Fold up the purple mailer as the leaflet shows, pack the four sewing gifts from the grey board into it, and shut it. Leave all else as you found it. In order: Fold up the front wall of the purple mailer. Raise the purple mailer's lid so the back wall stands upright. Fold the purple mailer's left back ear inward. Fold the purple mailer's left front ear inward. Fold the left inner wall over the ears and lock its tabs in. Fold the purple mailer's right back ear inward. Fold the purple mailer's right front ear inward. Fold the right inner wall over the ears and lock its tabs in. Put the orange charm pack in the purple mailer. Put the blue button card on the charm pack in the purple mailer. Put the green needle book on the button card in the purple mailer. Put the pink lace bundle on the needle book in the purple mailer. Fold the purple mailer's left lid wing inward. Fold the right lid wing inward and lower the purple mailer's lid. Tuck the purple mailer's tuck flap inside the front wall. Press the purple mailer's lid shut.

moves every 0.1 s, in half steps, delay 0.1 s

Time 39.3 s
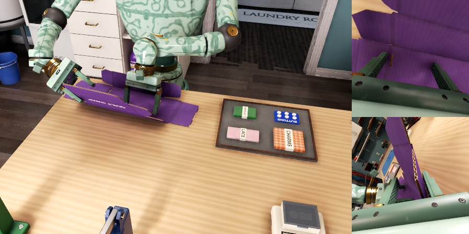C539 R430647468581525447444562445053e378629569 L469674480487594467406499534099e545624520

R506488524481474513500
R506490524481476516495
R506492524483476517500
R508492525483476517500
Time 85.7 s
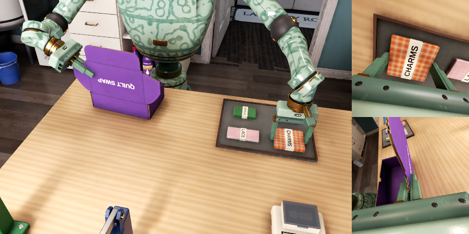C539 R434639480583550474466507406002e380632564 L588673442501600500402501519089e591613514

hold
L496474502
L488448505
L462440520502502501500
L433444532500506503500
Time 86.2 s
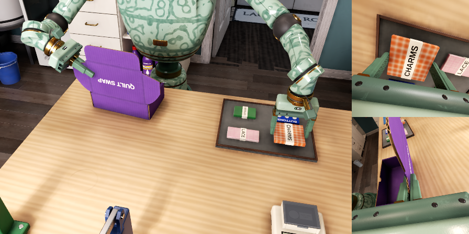C539 R434639480583550474466507406002e380632564 L583664444500600500402501519089e594611516

L421448537500506500500
L416454539502506501500
L412470541502506501500
L407486541502506501500
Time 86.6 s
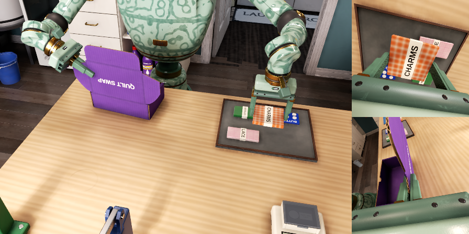C539 R434639480583550474466507406002e381632564 L565654452501600499403501524089e596610517

L405494543
L404494544502504501500
L403494546502506501500
L404496544502506501500e467510480
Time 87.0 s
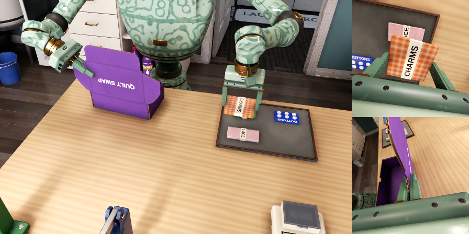C539 R434639480583550474466507406002e381632563 L545653462501600499404501527089e593610514

L404496544502504501500e461512477
L405494543502504501500
L405494543500506500500
L405494543
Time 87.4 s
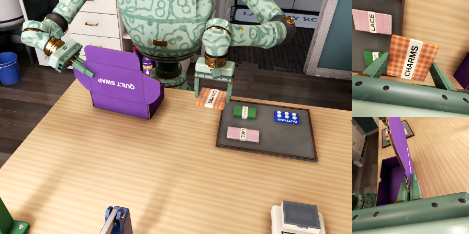C539 R434639480583550474466507406002e380632563 L524652471501600500405501531089e584612508

L405494543502504501500e441504473
L405494543502506501500e436506476
L405496540e432502475
L405498537e425500477
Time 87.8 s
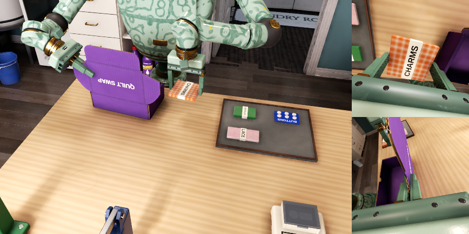C539 R434639480583550474466507406002e381632564 L502651480501600500406501534089e569612502

L403498536e421502482
L402498534
L403500533
L403500533e412500498
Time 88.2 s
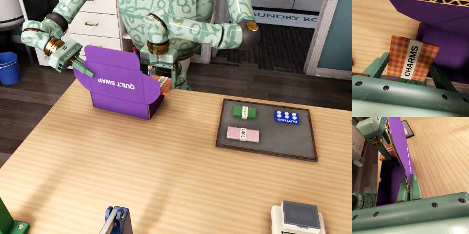C539 R434639480583550474466507406002e381632563 L481651488501600500406501534089e550611498

L404506531e411508508
L407516528e415514516
L422538520
L441560513
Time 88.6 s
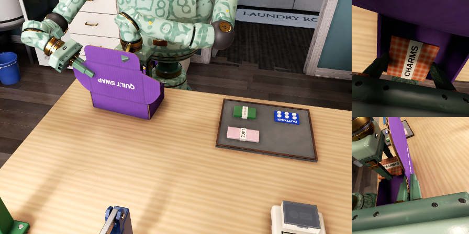C539 R434639480583550474466507406002e380632563 L461656493501600501406501534089e531614502

L466576505
L487582500
L500564497
L504540498
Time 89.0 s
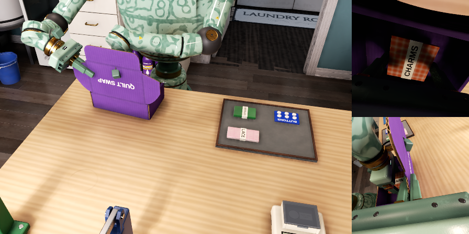C539 R434639480583550474466507406002e380632563 L456671494501600501406500534089e526622508

L504518498
hold
hold
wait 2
L500502500500500500512
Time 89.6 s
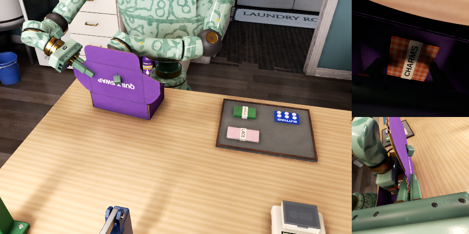C539 R434639480583550474466507406002e380632563 L456674494500600500406500534089e527623509

hold
hold
hold
L502474501
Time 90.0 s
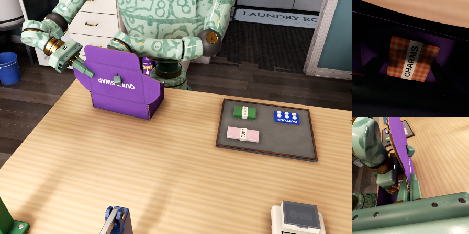C539 R434639480583550474466507406002e380632563 L456674494500600500406500534101e527624509

L505432504
L516414503e515462471
L531418498e527460468
L553436490500500500500e549464468
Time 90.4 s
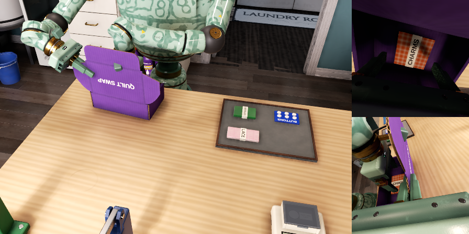C539 R434639480583550474466507406002e380632563 L460658494500600500406500534101e531616503

L577458482e573476473
L592478473e585488484
L597492470e590496493
L598500469e589500500
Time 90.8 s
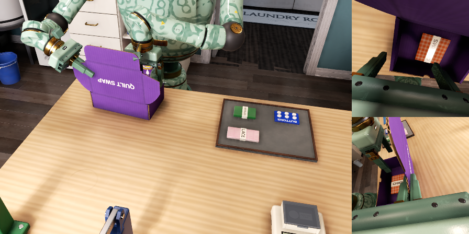C539 R434639480583550474466507406002e380632564 L478652489499600500406500534101e549613500

L598500469e588500508
L599500471e586500513
L599502474501498498500e584500519
L599506480e583500526
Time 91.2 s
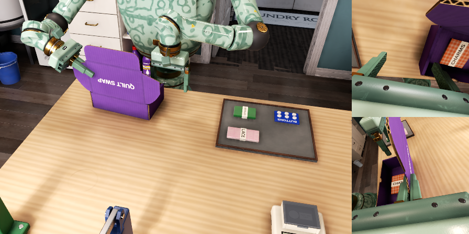C539 R434639480583550474466507406002e380632564 L500652482499600500406499534101e568614503

L601506484498496499500e583500532
L601506487498494499500e581498535
L600506488501494498500e575496538
L600506488501496498500e571494543
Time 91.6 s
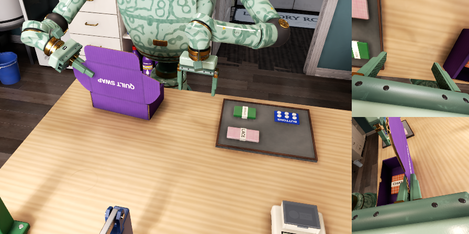C539 R434639480583550474466507406002e380632564 L522654479500600500405500530101e586613511

L600506488501496498500e569490546
L600506488501496498500e563488546
L600506488500494500500e559486548
L600506488498494499500e556482548
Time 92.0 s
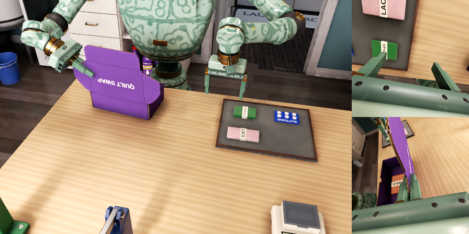C539 R434639480583550474466507406002e380632564 L545655476499600500404499527101e600611522

L600506488498496499500e550478546
L600504488500496500500e544476543
L600504488501494498500e539474541
L600506488e534474537
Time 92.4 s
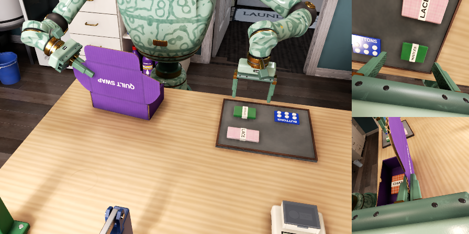C539 R434639480583550474466507406002e380632564 L567656474500600500403500523101e610605531

L600506488500496500500e529474533
L600506488500494500500
L600506488498494499500
L577504493
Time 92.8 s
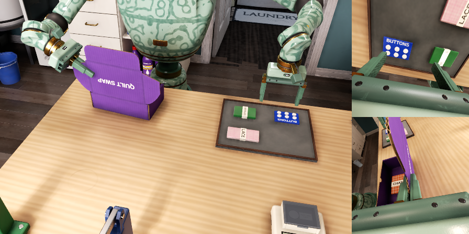C539 R434639480583550474466507406002e380632564 L589658471500600500402500520101e616600538

L535500499
R500500500500500500500 L506498500
hold
hold
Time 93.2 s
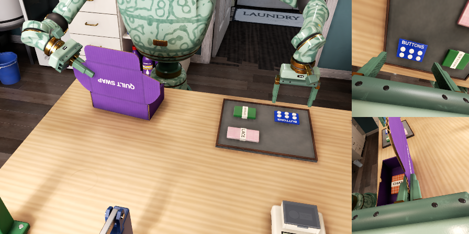C539 R434639480583550474466507406002e380632563 L594658470500600500402500519101e617598539

hold
L497538503
L496574505500498500500
L497570503
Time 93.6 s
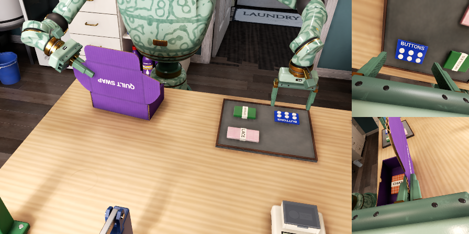C539 R434639480583550474466507406002e380632563 L593666471500600500402500519101e616602539

L499546502
L499522502
hold
hold
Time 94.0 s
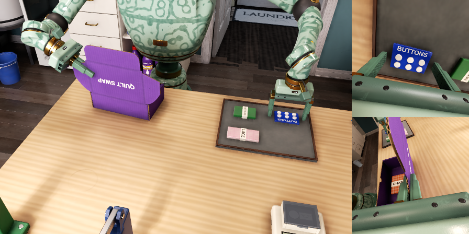C539 R434639480583550474466507406002e380632563 L593673471500600500402500519101e615605539

L500498500500500500475
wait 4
L500500500500500500496
hold
hold
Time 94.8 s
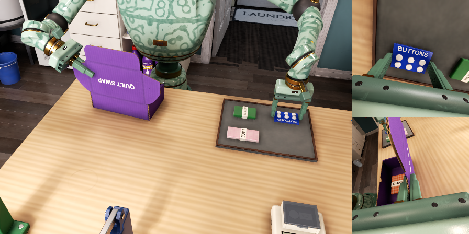C539 R434639480583550474466507406002e381632563 L593673471500600500402500518079e615605539

L496472502
L485446503
L454440505500504500500
L423444507500506500500
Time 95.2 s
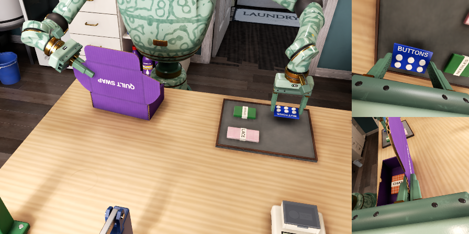C539 R434639480583550474466507406002e381632564 L588664471500600499402500520079e616602538

L408448508500506500500
L404454510502506501500
L399470510502506501500
L396488511502506501500
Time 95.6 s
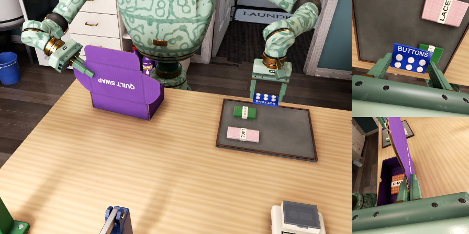C539 R434639480583550474466507406002e381632563 L567654473500600500403500524079e611604531

L394494509500506500500e453534454
L393494511500504500500e447532451
L393494511502504501500
L393494511500506500500
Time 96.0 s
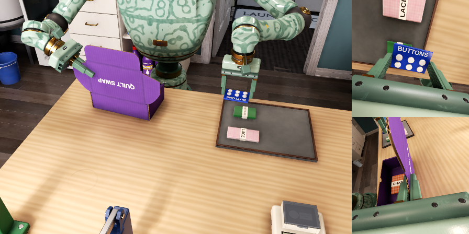C539 R434639480583550474466507406002e380632563 L544653476501600500404500528079e599610520

L393494511499506502500
L393494511500504503500e427514453
L393494511502504501500e422512456
L395494512500504500500e419506456
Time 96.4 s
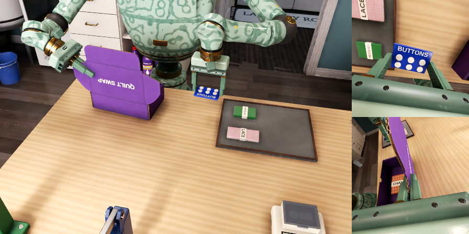C539 R434639480583550474466507406002e381632564 L520652478501600500405500531079e583612509

L395494515499504502500e419502462
L395496521499504502500e417502468
L397496528e416500475
L399498532e415500482
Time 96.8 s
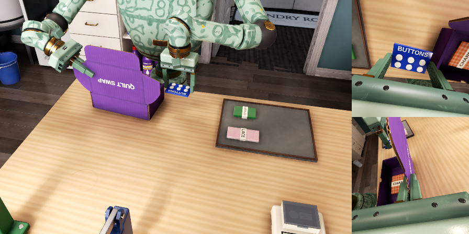C539 R434639480583550474466507406002e381632563 L497651482501600500406501534079e564612501

L399498534e414500487
L399498537e410500491
L401500536e409500498
L400502533e408500508
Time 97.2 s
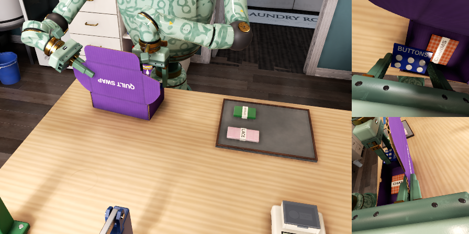C539 R434639480583550474466507406002e380632563 L474651490501600500406501534079e544612499

L406522527e412514519
L418546519e422532533
L450572509
L480582499
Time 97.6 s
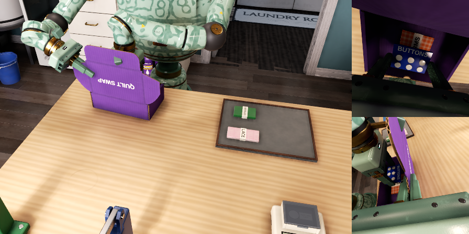C539 R434639480583550474466507406002e381632563 L457661494501600500406501534079e527617505

R502500501 L497568497
L503542500
L503520500
hold
